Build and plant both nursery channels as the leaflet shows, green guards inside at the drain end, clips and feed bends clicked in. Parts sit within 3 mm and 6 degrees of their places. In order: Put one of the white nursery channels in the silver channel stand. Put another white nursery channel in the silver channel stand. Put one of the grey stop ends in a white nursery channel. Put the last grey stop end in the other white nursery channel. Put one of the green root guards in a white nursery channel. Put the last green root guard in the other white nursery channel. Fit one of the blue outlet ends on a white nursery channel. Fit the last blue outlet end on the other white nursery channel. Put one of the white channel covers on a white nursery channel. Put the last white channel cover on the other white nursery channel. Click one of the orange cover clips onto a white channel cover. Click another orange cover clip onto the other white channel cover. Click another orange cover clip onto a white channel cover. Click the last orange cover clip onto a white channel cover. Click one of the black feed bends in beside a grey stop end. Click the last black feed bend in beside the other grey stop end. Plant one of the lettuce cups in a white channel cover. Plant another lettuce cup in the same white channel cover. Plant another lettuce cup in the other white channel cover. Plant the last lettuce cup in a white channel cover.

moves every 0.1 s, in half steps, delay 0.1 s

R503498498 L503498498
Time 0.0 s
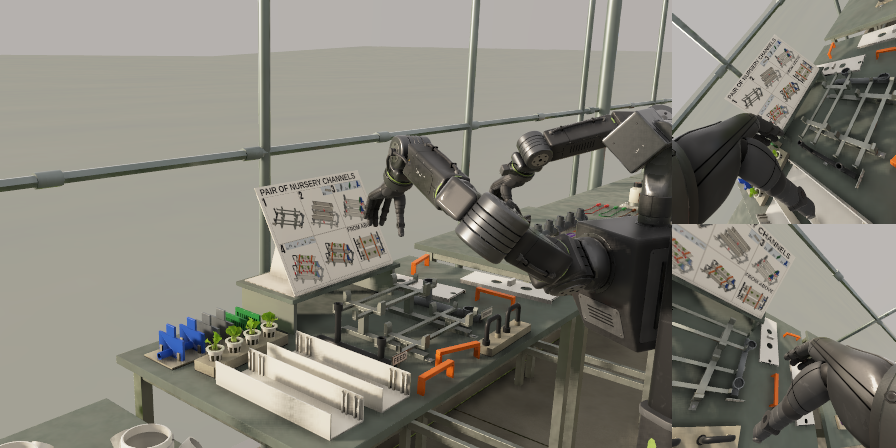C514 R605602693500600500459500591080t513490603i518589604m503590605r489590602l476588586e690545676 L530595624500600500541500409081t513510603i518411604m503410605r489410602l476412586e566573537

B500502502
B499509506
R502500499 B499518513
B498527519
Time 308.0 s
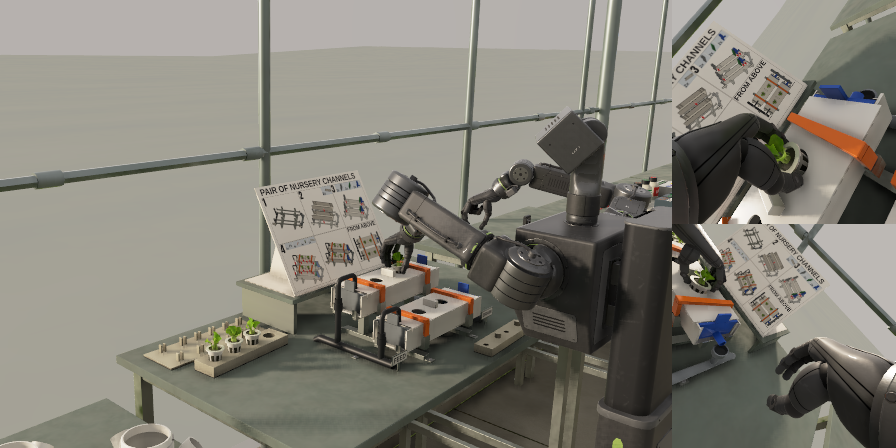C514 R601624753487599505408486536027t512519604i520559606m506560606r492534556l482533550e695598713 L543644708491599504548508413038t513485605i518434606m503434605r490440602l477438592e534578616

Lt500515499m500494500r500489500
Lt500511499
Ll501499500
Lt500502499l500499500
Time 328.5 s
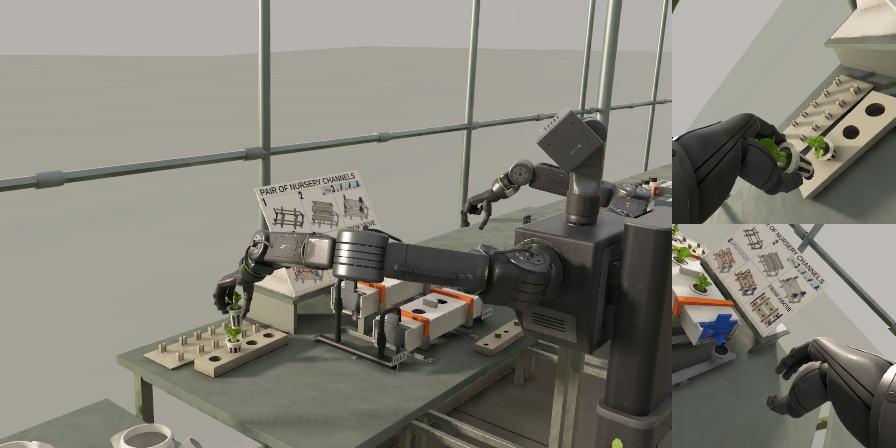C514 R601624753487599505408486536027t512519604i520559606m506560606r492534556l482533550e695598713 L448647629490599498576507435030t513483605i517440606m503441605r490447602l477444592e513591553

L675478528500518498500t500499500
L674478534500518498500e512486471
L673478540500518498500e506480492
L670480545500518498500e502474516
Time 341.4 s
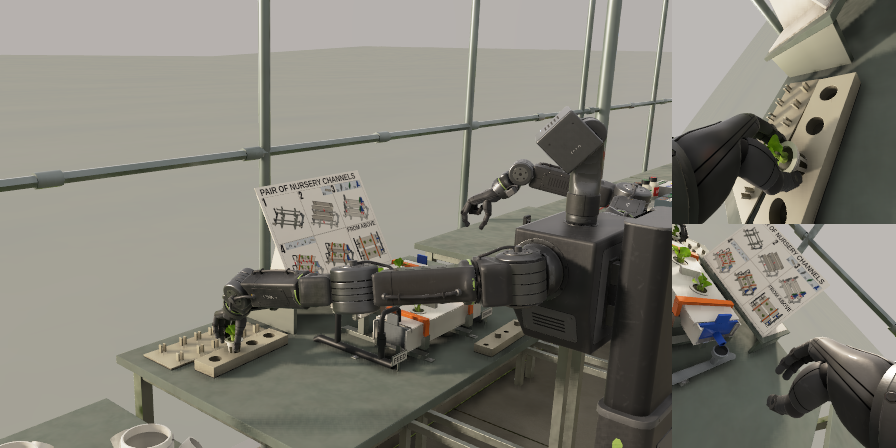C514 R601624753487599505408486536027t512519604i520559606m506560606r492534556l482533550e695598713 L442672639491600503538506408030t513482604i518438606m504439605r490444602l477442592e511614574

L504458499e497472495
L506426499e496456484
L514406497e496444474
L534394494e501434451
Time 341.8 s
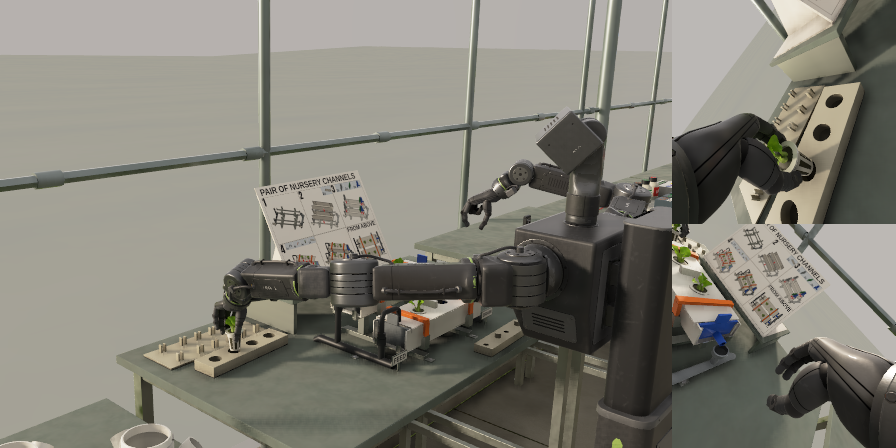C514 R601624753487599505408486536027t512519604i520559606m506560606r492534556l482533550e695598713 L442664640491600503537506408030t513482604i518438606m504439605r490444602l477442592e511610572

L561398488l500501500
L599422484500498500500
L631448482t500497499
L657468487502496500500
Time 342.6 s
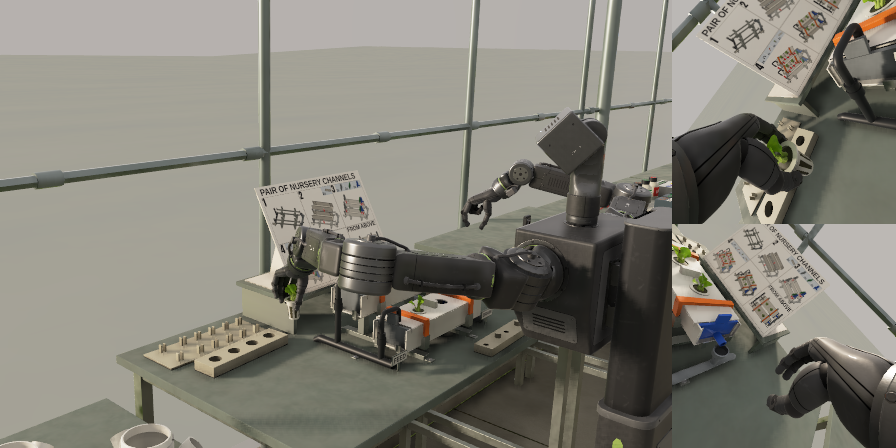C514 R601624752487599505408486536027t512519604i520559606m506560606r492534556l482533550e695598713 L480644637490599504540507409030t513482605i518439605m504440605r490444602l477443592e515593544

L674478532500496500500t500496499i500504499m500501500e500472516
L672476543t500497500i500503500e493466541
L668476552500496500500t500498500e488460573
L664476563e489450603
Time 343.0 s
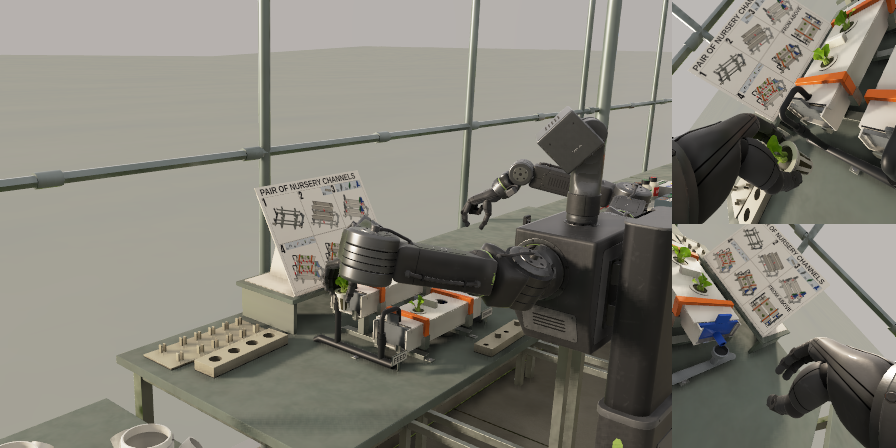C514 R601624752487599505408486536027t512519604i520559606m506560606r492534556l482533550e695598713 L509640643489599503543508410030t513482605i518439605m504441605r490445602l477443592e516589544

L658476573502496498500i500502500e493450631
L654476582502496498500m500499500e504444653
L650476589502496500500t500498500e518448666
L644478598e540440675
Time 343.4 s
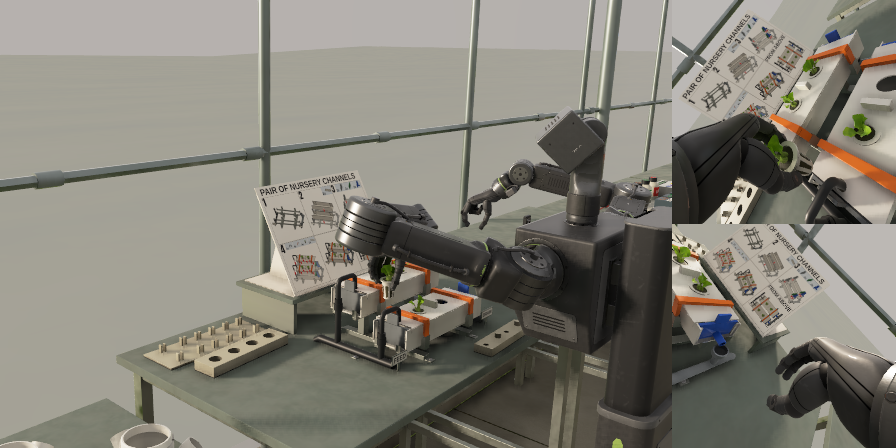C514 R601624753487599505408486536027t512519604i520559606m506560606r492534556l482533550e695598713 L539636657489599503545508411030t513482605i518438606m504440605r490445602l477443592e515577571

L637478604502496500500e566434674
L625478605e587430657
L611486600e595442636
L589510584502498500500e580474615
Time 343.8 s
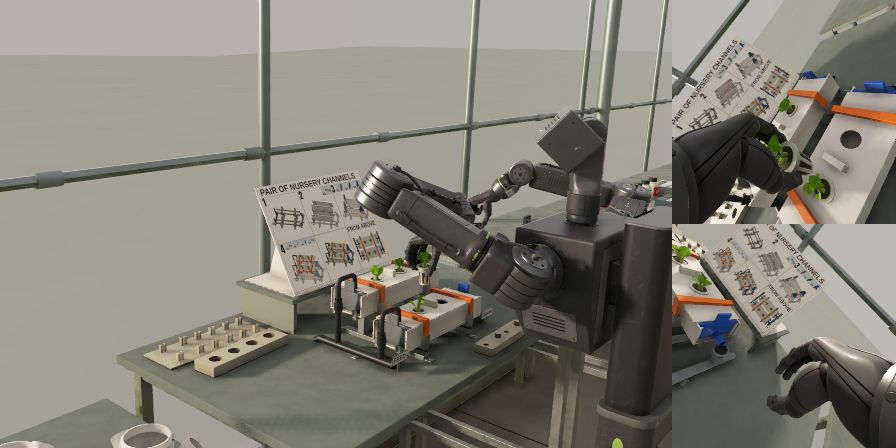C514 R601624753487599505408486536027t512519604i520559606m506560606r492534556l482533550e695598713 L558633673489599503547508412031t513482605i518438606m504440605r490445602l477443592e524569593

L567536567e557508596
L538560542e533532572
L519568522
L506558507
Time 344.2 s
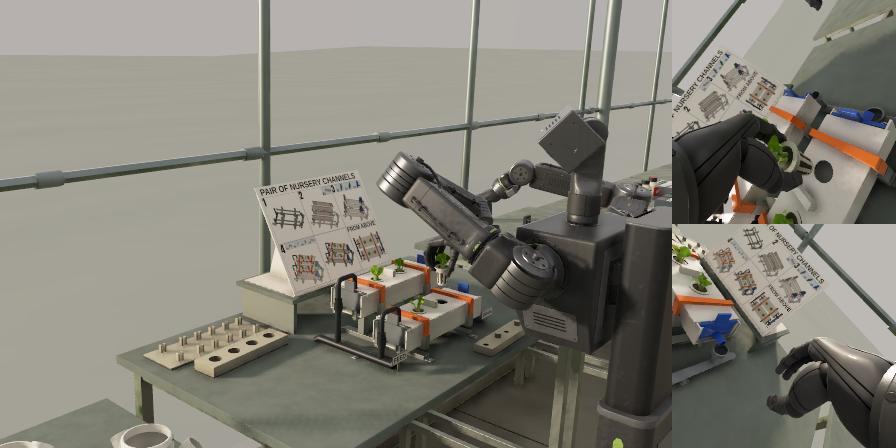C514 R601624753487599505408486536027t512519604i520559606m506560606r492534556l482533550e695598713 L569639684489599503548508413031t513482605i518438606m504440605r490445602l477443592e536567610

L502540500
L502522498
L501510496500500500500
L499502496
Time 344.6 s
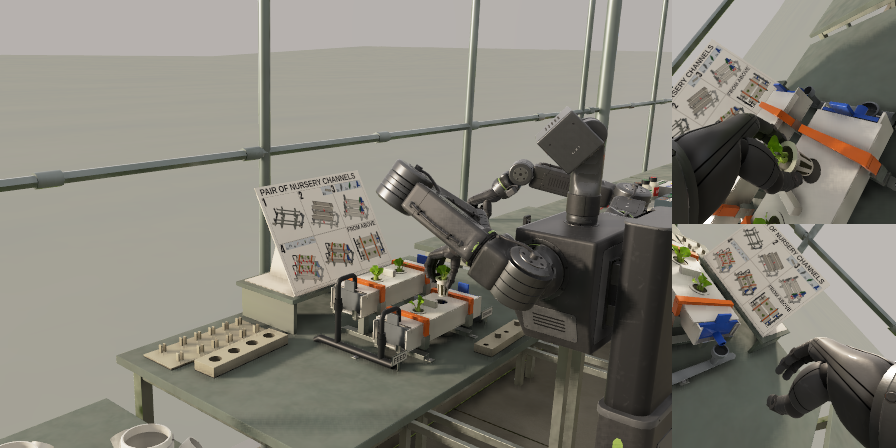C514 R601624753487599505408486536027t512519604i520559606m506560606r492534556l482533550e695598713 L570646685489599503548508413031t513482605i518438606m504440605r490445602l477443592e536572614

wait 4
L499498496
L497498497
hold
hold
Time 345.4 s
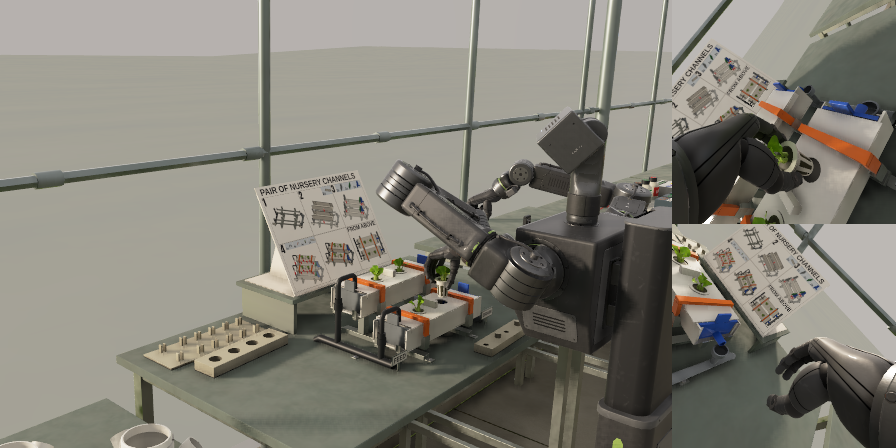C514 R601624753487599505408486536027t512519604i520559606m506560606r492534556l482533550e695598713 L570646685489599503548508413031t513482605i518438606m504440605r490445602l477443592e536572614

hold
L498504500
L494508501
L494512501
L496512501
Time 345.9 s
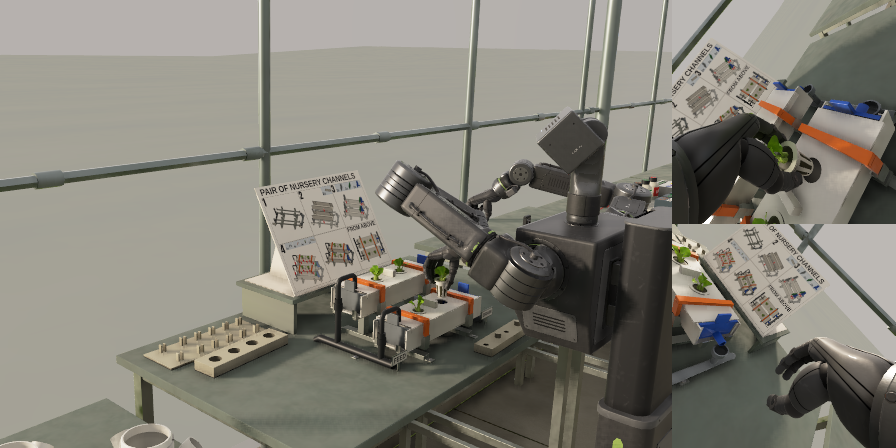C514 R601624753487599505408486536027t512519604i520559606m506560606r492534556l482533550e695598713 L569647685489599503548508413031t513482605i518438606m504440605r490445602l477443592e536572614

L500520498
L502528498
L501534496
L501534496e503516514
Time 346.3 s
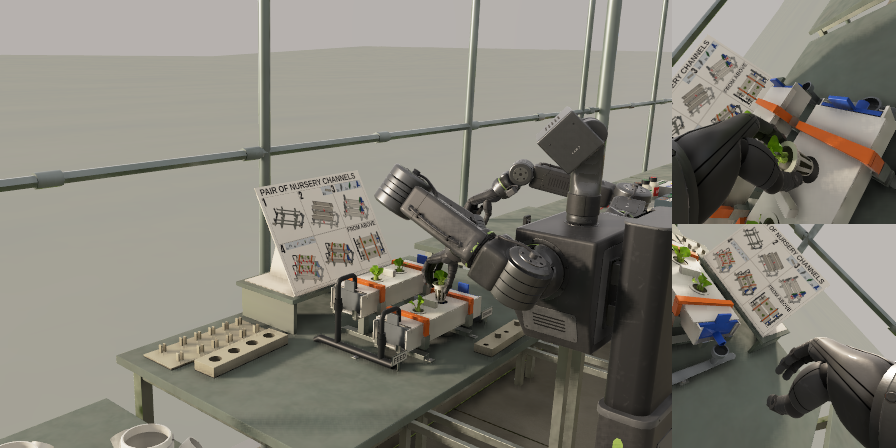C514 R601624753487599505408486536027t512519604i520559606m506560606r492534556l482533550e695598713 L569650686489599503548508413031t513482605i518438606m504440605r490445602l477443592e535575616

L500528498
L502522498
hold
hold
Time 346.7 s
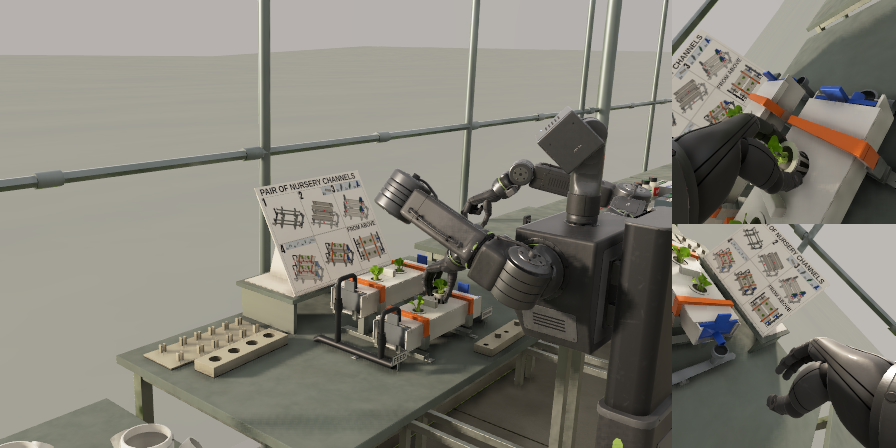C514 R601624753487599505408486536027t512519604i520559606m506560606r492534556l482533550e695598713 L569656686489599503548508413031t513482605i518438606m504440605r490445602l477443592e536577617

L499500496
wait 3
Lt500499500i500501500
hold
Lt500501500i500499500r500499500l500499500
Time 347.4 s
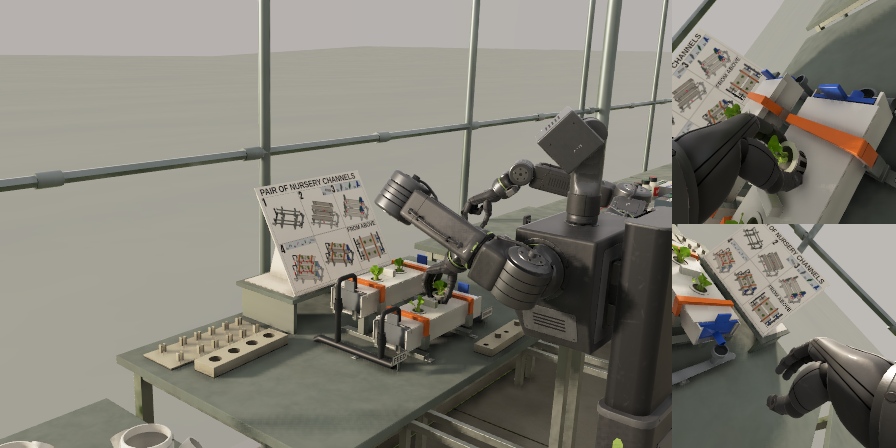C514 R601624753487599505408486536027t512519604i520559606m506560606r492534556l482533550e695598713 L569656685489599503548508413031t513482605i518438606m504440605r490445602l477443592e536578618

Lt500502500i500499500m500498500r500498500l500498500
Lt500503500i500498500m500497500r500497500l500497500
Lt500503500i500498500m500497500r500497500l500497500
Lt500507500i500495500m500494500r500493500l500493500
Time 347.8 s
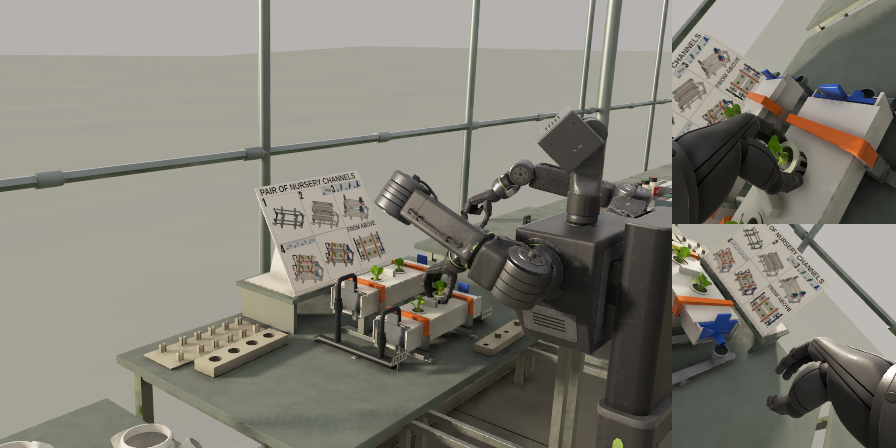C514 R601624753487599505408486536027t512519604i520559606m506560606r492534556l482533550e695598713 L569656685489599503548508413034t513484605i518436606m504438605r490443602l477441592e536578618

Lt500513499i500490499m500490500r500485500l500485500
Lt500515499m500491500l500486500
Lt500513499r500490500
Li499499500
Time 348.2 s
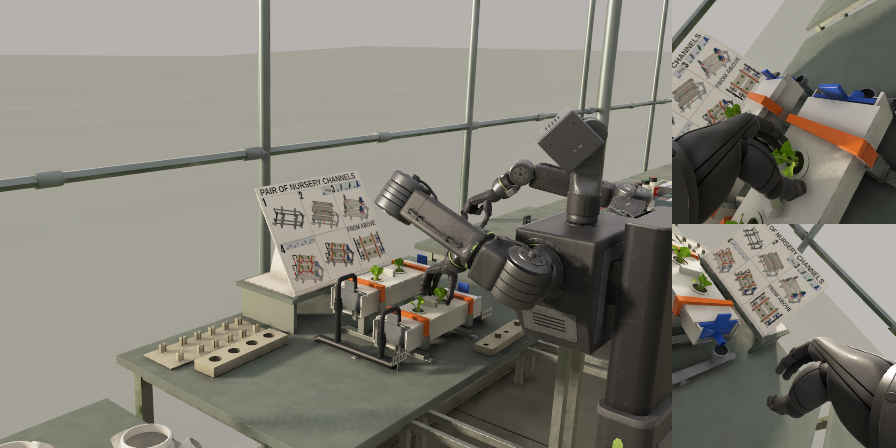C514 R601624753487599505408486536027t512519604i520559606m506560606r492534556l482533550e695598713 L569656685489599503548508413054t513494604i518428605m504429605r489430602l476426592e536578618

hold
Lt501500500
Lt500498500
Lt500497500
Lt500496500
Lt500496500
Lt500496500
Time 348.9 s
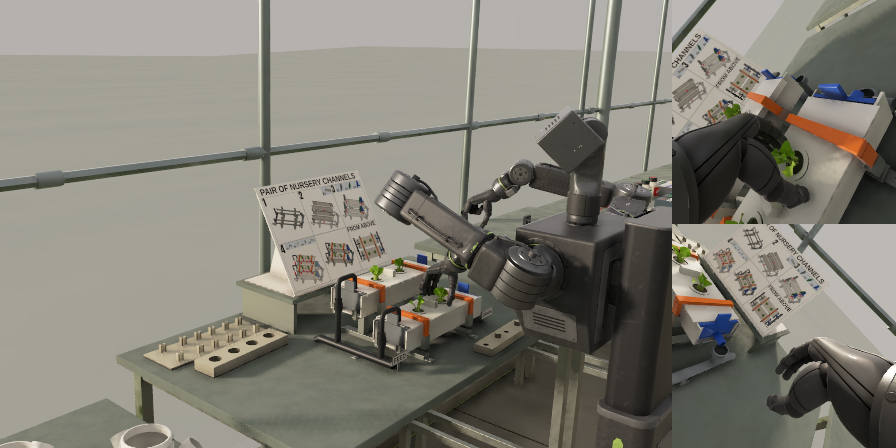C514 R601624753487599505408486536027t512519604i520559606m506560606r492534556l482533550e695598713 L569656685489599503548508413058t513497604i517426605m504427605r489426602l476424592e536578618

hold
L500486498t500498501
L502462498
L499434494
L495412489
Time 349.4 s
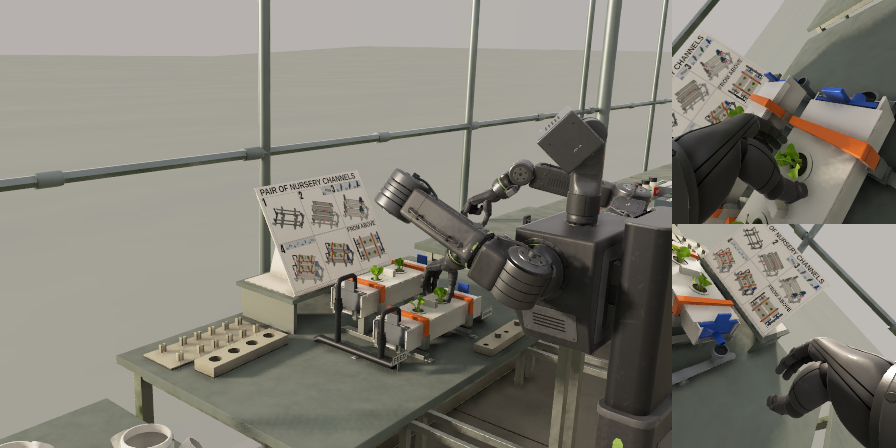C514 R601624753487599505408486536027t512519604i520559606m506560606r492534556l482533550e695598713 L569653686489599503548508413055t513495605i517426605m504427605r489426602l476424592e535577617

L478400468502500500500e483442436
L453398437504500499500t500501500e465440399
L427408404503500497500e446450361
L409426379505502497500e437472332
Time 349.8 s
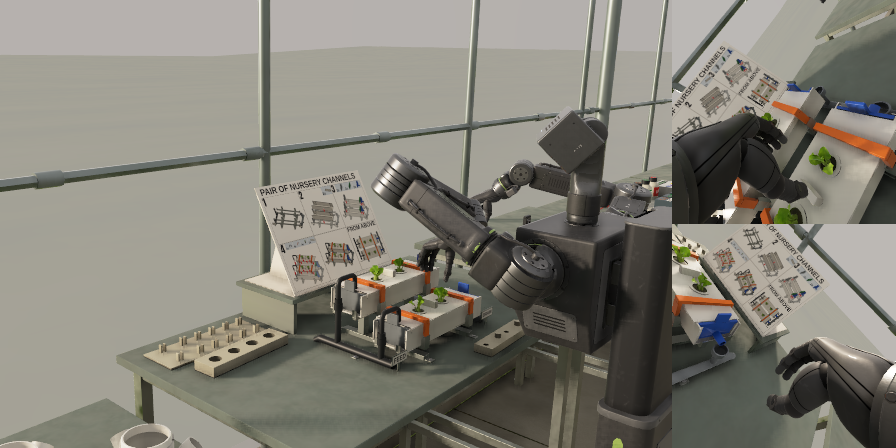C514 R601624753487599504408486536027t512519604i520559606m506560606r492534556l482533550e695598713 L564637680489599505548509413055t513495605i517426605m504427605r489426602l476424592e533568607

L397448366505502497500e436498311
L394466358505502497500e445522297
L392478359505500497500e460546290
L394484358505500497500e480568285
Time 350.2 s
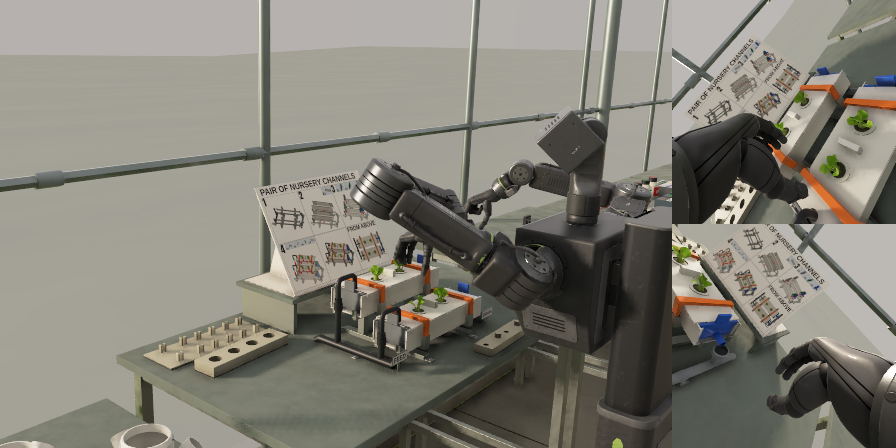C514 R601624753487599504408486536027t512519604i520559606m506560606r492534556l482533550e695598713 L547628658492599509547512413056t513495605i517426605m504427605r489426602l476424592e522565577

L397488364e498586295
L405490374504502499500e517594315
L420492391
L434492410502500500500
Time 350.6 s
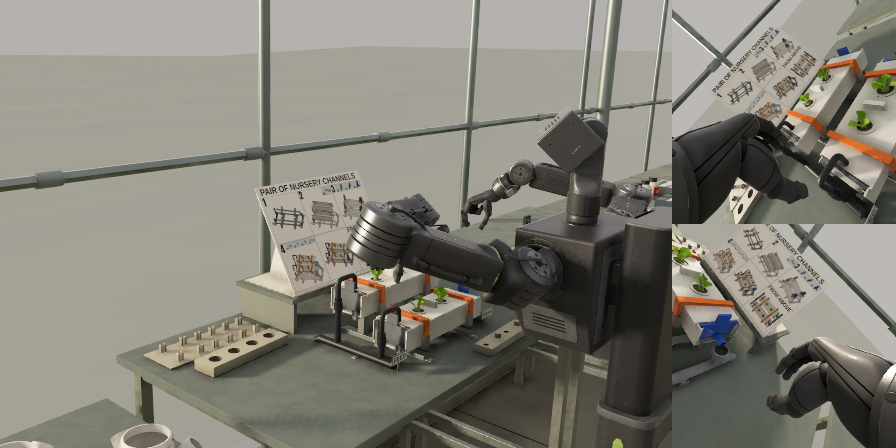C514 R601624752487599505408486536027t512519604i520559606m506560606r492534556l482533550e695598713 L530625636493599512547514413056t513495605i517426605m504427605r489426602l476424592e520578542

L450494434
L465496455
L479498472
hold
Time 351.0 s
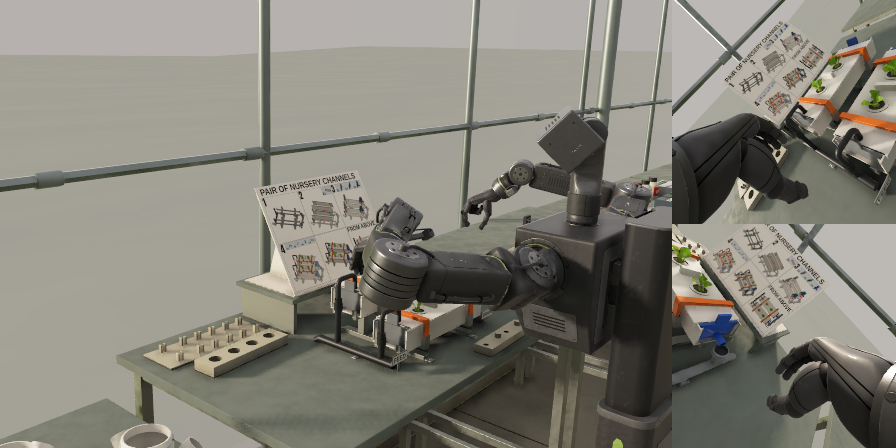C514 R601624752487599505408486536027t512519604i520559606m506560606r492534556l482533550e695598713 L521624626493599513547514413056t513495605i517426605m504427605r489426602l476424592e525590525

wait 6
L502500500
hold
hold
hold
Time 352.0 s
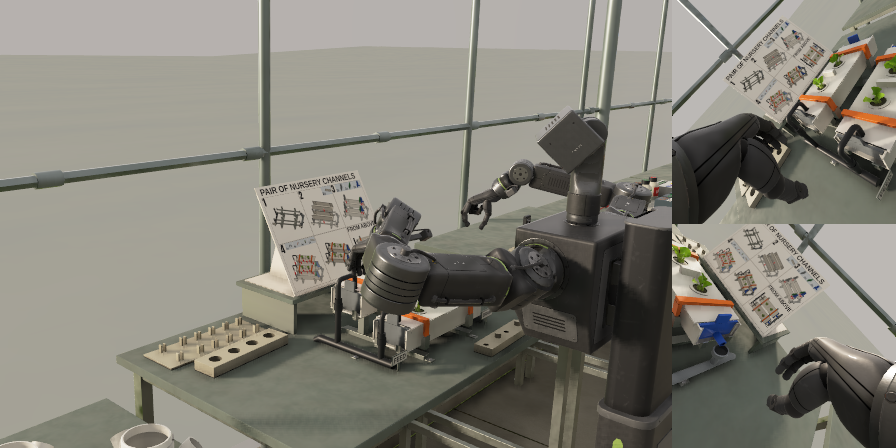C514 R601624753487599505408486536027t512519604i520559606m506560606r492534556l482533550e695598713 L520625625493599512547514413056t513495605i517426605m504427605r489426602l476424592e525592524

L502498498
Lt513493501i501492499m500496501
Lt537473495i502478495m500484501r499491499l500498499
Lt545452481i504462484m500463494r498476496l497493497
Lt530439466i504467482m500459487r497461486l493482490
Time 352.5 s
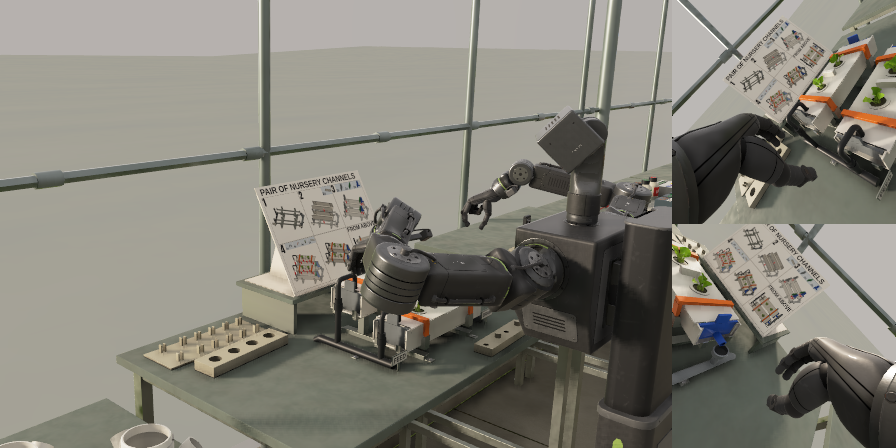C514 R601624753487599505408486536027t512519604i520559606m506560606r492534556l482533550e695598713 L520624625493599512547514413055t540480604i519411602m503415607r489420602l477424591e525592524

Lt499443463i503480486m500469485r497468485l491476484
Lt487464475i501492493r498483489l493480484
Lt488484489i501495495m500491492r499493493l496489490
Lt493495498i501500500m500502502
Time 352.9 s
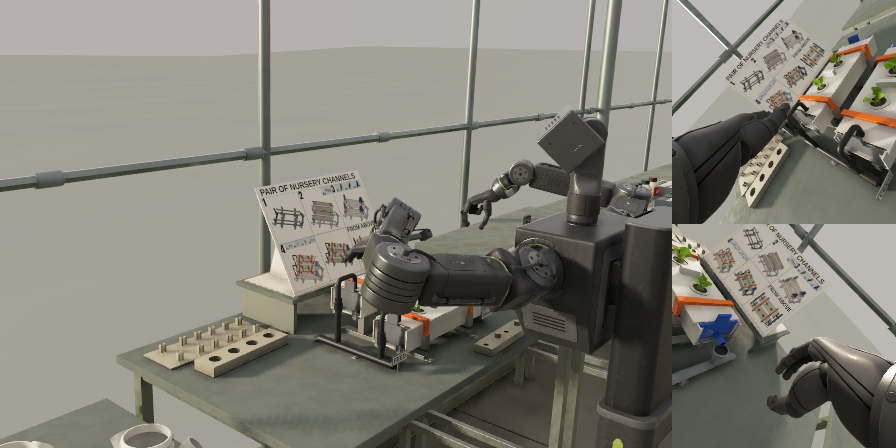C514 R601624753487599505408486536027t512519604i520559606m506560606r492534556l482533550e695598713 L520624625493599512547514413025t552417565i522383585m503377592r486383588l468402578e525592524

Lt495504507i501510508m500541516r501519512l499502501
Lt491511512i501519514m501582500r504566511l505537513
Lt484517513i501520513m501579463r506584478l512565496
Lt484514508i501513508m500546451r505559453l513559467
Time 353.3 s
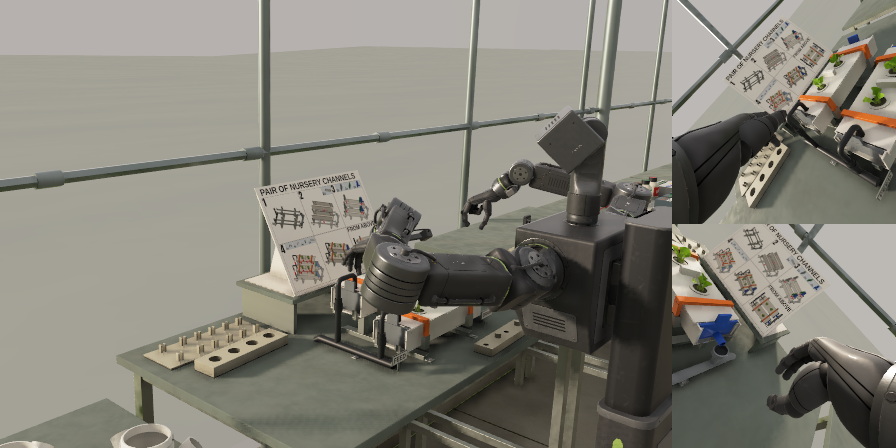C514 R601624753487599505408486536027t512519604i520559606m506560606r492534556l482533550e695598713 L520624625493599512547514413000t542422574i524396595m504441600r488429601l469424587e525592524

Lt488509504r502520455l515528462
Lt494504501i500505502m500501490l505504476
Lt498502500m500500495l499500492
L503500503t500501500m500499496l500500496
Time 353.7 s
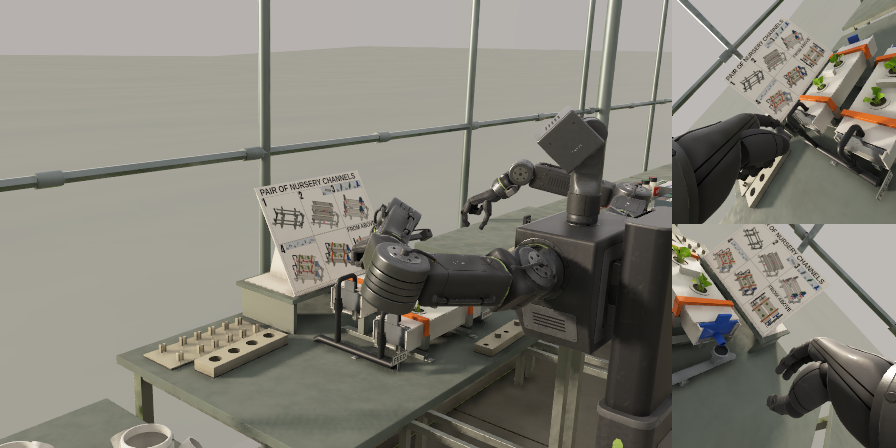C514 R601624753487599505408486536027t512519604i520559606m506560606r492534556l482533550e695598713 L520624625493599512547514413000t527434579i524407601m504467557r492468550l482469548e525592524

L516502525
L531506554500498498500
L555512590498490498500e464408619
L578516616498484498500e465390668
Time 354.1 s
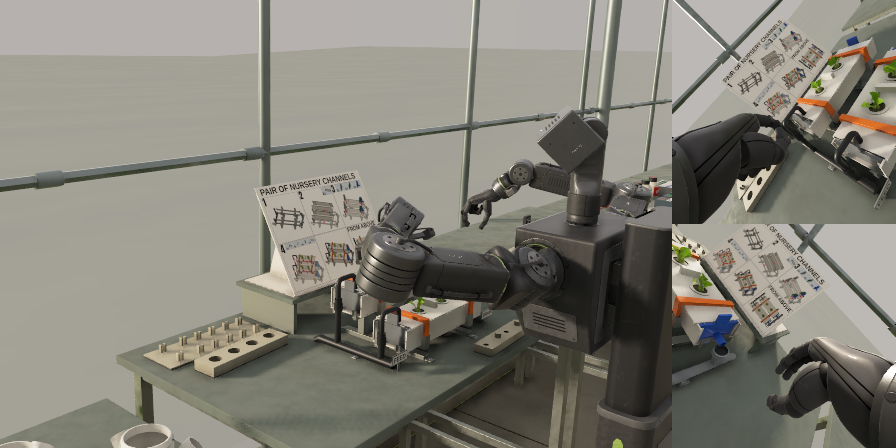C514 R601624752487599505408486536027t512519604i520559606m506560606r492534556l482533550e695598713 L523625630494599512548514413000t528434579i524408602m504466554r492468550l482469546e523588528

L602518622496478499500e479388702
L621520616497476497500e503404719
L637520596497474497500e530412713
L644518574499474496500e569404695
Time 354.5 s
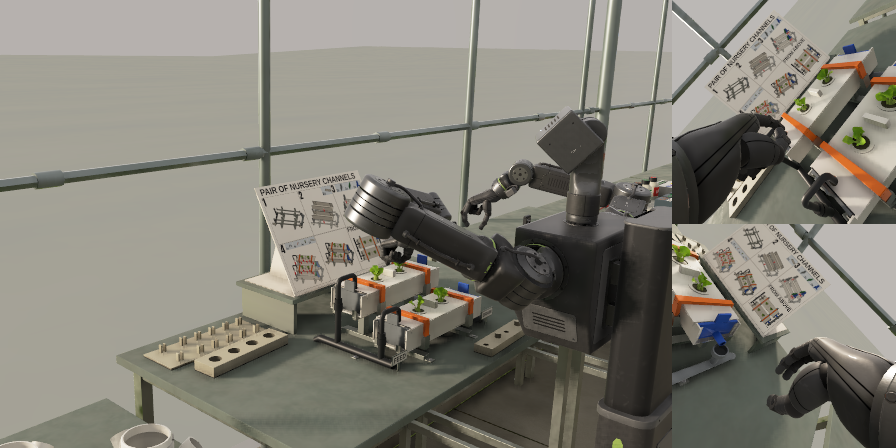C514 R601624753487599505408486536027t512519604i520559606m506560606r492534556l482533550e695598713 L540628650493599508559510420000t528434579i524408602m504466554r492468550l482469546e519570559

L636518547499478496500e597406664
L621522526499480496500e610414633
L593546512497484497500e589452611
L564568504497486497500e560494601
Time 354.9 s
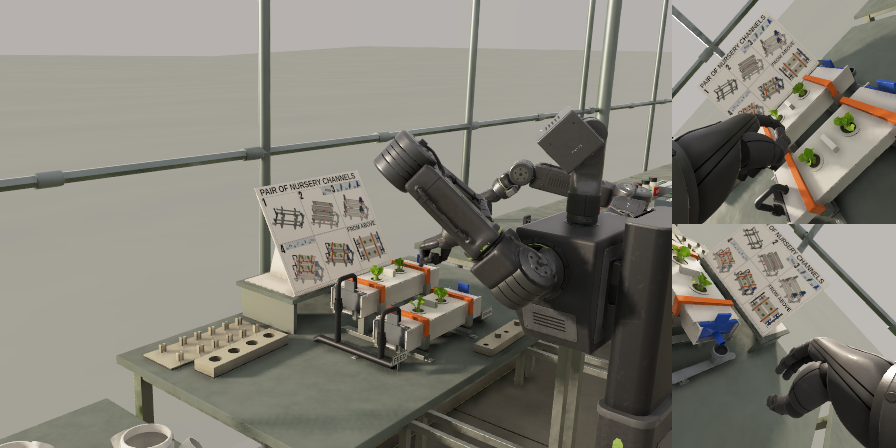C514 R601624753487599505408486536027t512519604i520559606m506560606r492534556l482533550e695598713 L564633659494600506570508429000t528434579i524408602m504466554r492468550l482469546e537552593

L537582500e530524587
L518576498500494498500
L507560496
L503542497
